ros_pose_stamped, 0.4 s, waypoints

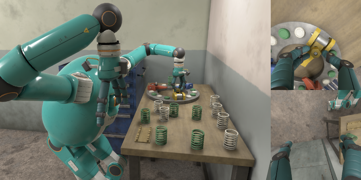R 328 -418 1069, 0 0 -100, 0 100 0, 126, tips 0 -75 146, 12 74 147, -12 74 147. L 431 376 887, 1 1 -100, -58 -81 -1, 32, tips 0 25 145, 12 -24 147, -12 -24 146. Base. Camera 544 -878 1287, -29 90 -31, 95 30 -2
right_pose: {position: {x: 0.3277, y: -0.4184, z: 1.0692}, orientation: {x: 0.001, y: -1.000, z: -0.002, w: 0.001}}
right_gripper: {position: 0.1261}
right_thumb: {thumb_x: 0.0000, thumb_y: -0.0749, thumb_z: 0.1456}
right_index: {index_x: 0.0115, index_y: 0.0736, index_z: 0.1467}
right_middle: {middle_x: -0.0115, middle_y: 0.0736, middle_z: 0.1467}
left_pose: {position: {x: 0.4311, y: 0.3762, z: 0.8870}, orientation: {x: -0.952, y: 0.305, z: -0.003, w: 0.004}}
left_gripper: {position: 0.0317}
left_thumb: {thumb_x: 0.0000, thumb_y: 0.0248, thumb_z: 0.1454}
left_index: {index_x: 0.0115, index_y: -0.0242, index_z: 0.1469}
left_middle: {middle_x: -0.0115, middle_y: -0.0239, middle_z: 0.1463}
base: {forward: 0.0000, left: 0.0000, turn_left: 0.000}

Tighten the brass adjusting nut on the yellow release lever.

left_pose: {position: {x: 0.4315, y: 0.3746, z: 0.8871}, orientation: {x: -0.985, y: -0.174, z: -0.004, w: 0.002}}
left_gripper: {position: 0.0316}
left_thumb: {thumb_x: 0.0000, thumb_y: 0.0247, thumb_z: 0.1454}
left_index: {index_x: 0.0115, index_y: -0.0238, index_z: 0.1469}
left_middle: {middle_x: -0.0115, middle_y: -0.0236, middle_z: 0.1462}
base: {forward: -0.0002, left: 0.0000, turn_left: 0.000}
